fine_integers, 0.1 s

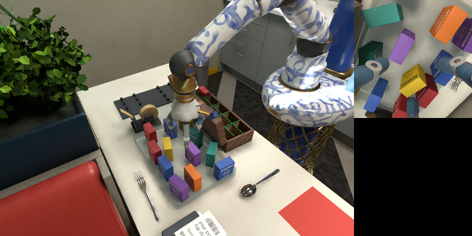R 617 -3 161, -1 0 -100, 100 -1 -1, 68, tips 0 -42 147, 36 21 146, -36 21 147. Base. Camera 885 426 674, -36 -66 -66, -86 51 -4
61667,-326,16136,-22275,-22019,149,6822,0,-4232,14707,3630,2120,14637,-3647,2079,14664,0,0,0

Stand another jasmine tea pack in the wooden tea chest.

60841,-363,12109,-22291,-22128,-2,6861,0,-4235,14704,3619,2085,14615,-3643,2089,14667,2,7,0
